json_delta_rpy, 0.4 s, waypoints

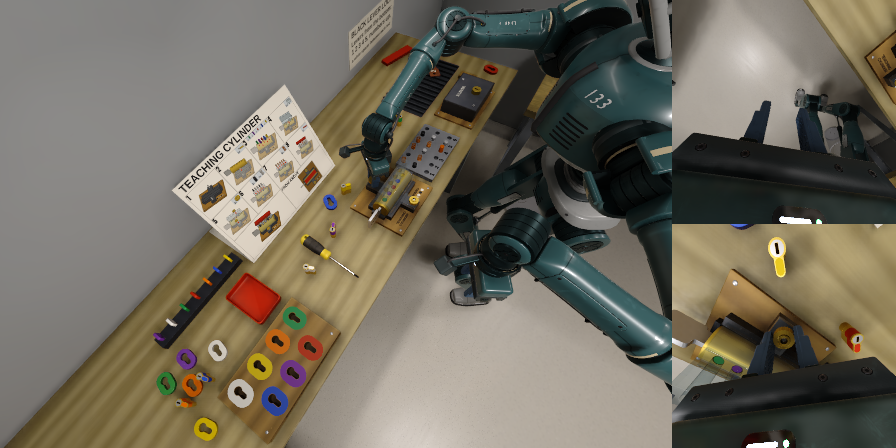R 534 11 55, 1 1 -100, 34 -94 0, 27. L 346 378 222, 0 0 -100, 0 -100 0, 36. Base. Camera 556 572 823, 9 -46 -88, -100 -7 -7

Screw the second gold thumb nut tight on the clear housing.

{"right": {"position": {"x": 0.0, "y": 0.0, "z": -0.9}, "rotation": {"roll": 0.3, "pitch": 0.7, "yaw": -53.1}, "grip": 0.00}, "left": {"position": {"x": 0.2, "y": 0.0, "z": 0.1}}, "base": {"forward": 0.1, "left": 0.2, "turn_left": 0.0}}
